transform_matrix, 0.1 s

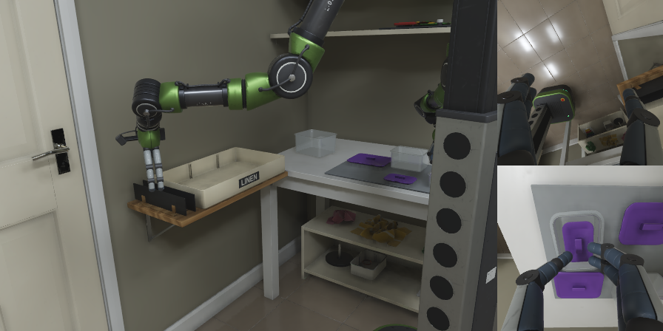R 225 -443 94, 2 -4 -100, 93 36 1, 22, tips 0 -20 145, 12 19 146, -12 20 147. L 450 623 235, 2 1 -100, 96 -29 2, 126, tips 0 75 145, 12 -74 147, -12 -74 147. Base. Camera -596 1038 598, 78 -55 -30, -59 -81 -4
right matrix: -0.361 0.932 0.023 0.225 0.932 0.362 -0.035 -0.443 -0.041 0.009 -0.999 0.094; gripper: 0.022; thumb: 0.000 -0.020 0.145; index: 0.012 0.019 0.146; middle: -0.012 0.020 0.147
left matrix: 0.288 0.957 0.023 0.450 0.957 -0.289 0.013 0.623 0.019 0.018 -1.000 0.235; gripper: 0.126; thumb: 0.000 0.075 0.145; index: 0.012 -0.074 0.147; middle: -0.012 -0.074 0.147
base: 0.000 0.000 0.000

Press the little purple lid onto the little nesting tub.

right matrix: -0.526 0.840 0.132 0.244 0.823 0.542 -0.170 -0.434 -0.215 0.019 -0.977 0.103
left matrix: 0.288 0.957 0.024 0.450 0.957 -0.289 0.013 0.624 0.019 0.019 -1.000 0.234
